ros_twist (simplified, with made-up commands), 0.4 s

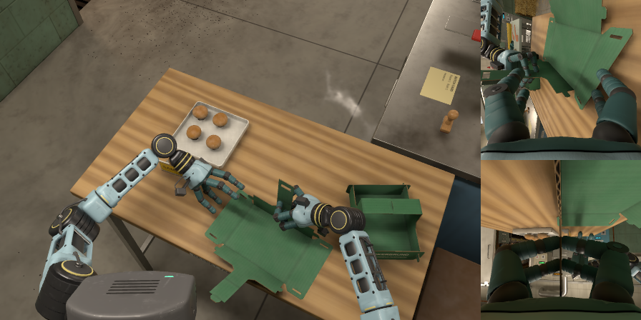R 537 0 88, 10 82 -56, -99 12 0, 0, tips 19 -6 107, 19 6 107, -19 6 107, -19 -6 107. L 484 139 101, -6 -85 -53, -21 52 -82, 103, tips 19 59 131, 19 -60 131, -19 -60 131, -19 59 131. Base. Camera 40 -179 1159, 46 27 -85, 47 -88 -3

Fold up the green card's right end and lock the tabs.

right_twist: {linear: {x: 0.000, y: 0.000, z: 0.000}, angular: {x: 0.00, y: 0.00, z: 0.00}}
right_gripper: {position: 0.000}
right_thumb: {thumb_x: 0.000, thumb_y: 0.000, thumb_z: 0.000}
right_index: {index_x: 0.000, index_y: 0.000, index_z: 0.000}
right_middle: {middle_x: 0.000, middle_y: 0.000, middle_z: 0.000}
right_ring: {ring_x: 0.000, ring_y: 0.000, ring_z: 0.000}
left_twist: {linear: {x: -0.054, y: 0.026, z: -0.003}, angular: {x: -0.15, y: 0.80, z: 0.70}}
left_gripper: {position: 0.104}
left_thumb: {thumb_x: 0.000, thumb_y: 0.000, thumb_z: 0.000}
left_index: {index_x: 0.000, index_y: 0.000, index_z: 0.000}
left_middle: {middle_x: 0.000, middle_y: 0.000, middle_z: 0.000}
left_ring: {ring_x: 0.000, ring_y: 0.000, ring_z: 0.000}
cmd_vel: {linear: {x: 0.000, y: 0.000}, angular: {z: 0.000}}
